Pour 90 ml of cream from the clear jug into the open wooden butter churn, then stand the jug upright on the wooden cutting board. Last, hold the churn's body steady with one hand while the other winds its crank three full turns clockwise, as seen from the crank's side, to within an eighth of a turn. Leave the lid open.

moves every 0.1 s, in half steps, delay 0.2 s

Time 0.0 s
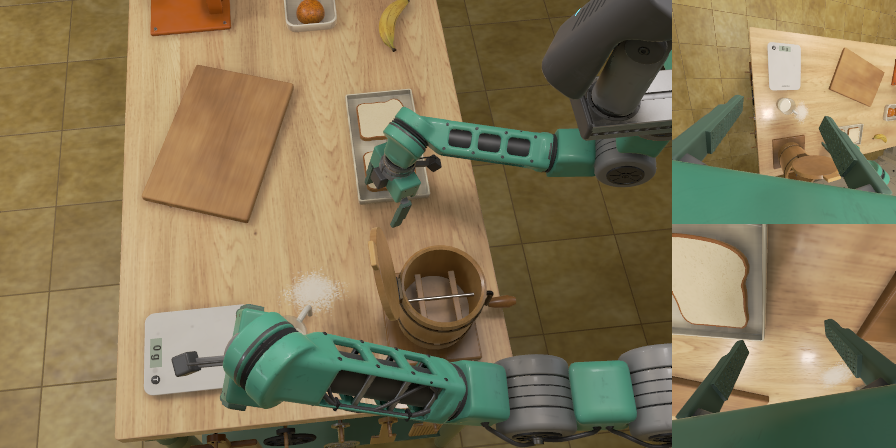C564 R518837427484599494547503412104e622770418 L461741318470592526515477596104e560733302

hold
B499498503
B495492512
B490484524
B484476536
B480468547
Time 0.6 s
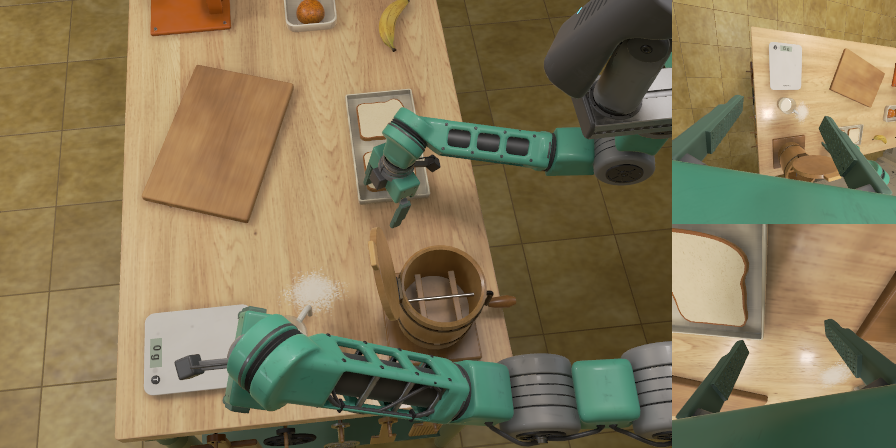C564 R517837426484599494548503413104e622770419 L463741316470592526513478597104e561733302

B476461557
B473454566
B470450573
B468446579
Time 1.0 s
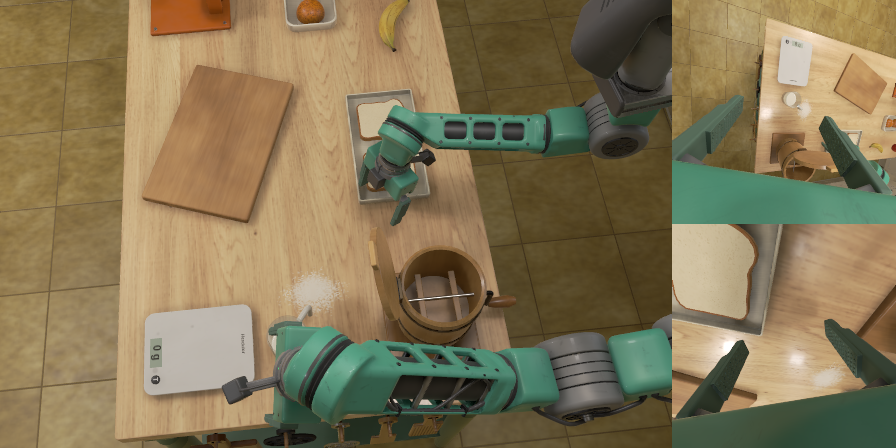C564 R516837427485599492560503420104e620770433 L477741310467592521500477597104e575733309

B467444583
B467442583
B468443583
B469445580
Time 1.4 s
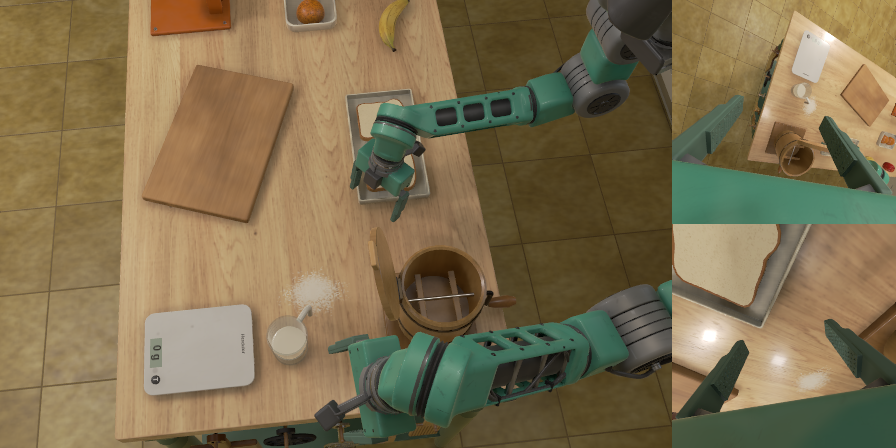C564 R513837427487599489576503436104e614770455 L502741305463592513478477595104e596733325

B470448576
B472452569
B475458561
B478465553
